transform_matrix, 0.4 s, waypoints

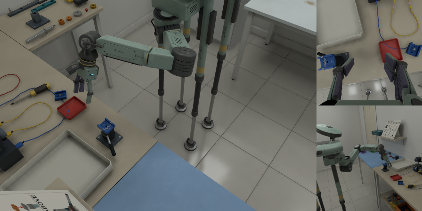R 721 -59 150, 39 0 -92, -19 -98 -8, 80. Base. Camera 1116 716 1025, -48 -43 -76, -65 76 -1
matrix: 0.899 -0.192 0.392 0.721 -0.209 -0.978 -0.002 -0.059 0.384 -0.080 -0.920 0.150; gripper: 0.080
base: 0.000 0.000 0.000

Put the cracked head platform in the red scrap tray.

matrix: 0.822 -0.001 0.570 0.710 -0.002 -1.000 0.002 0.101 0.570 -0.003 -0.822 0.151
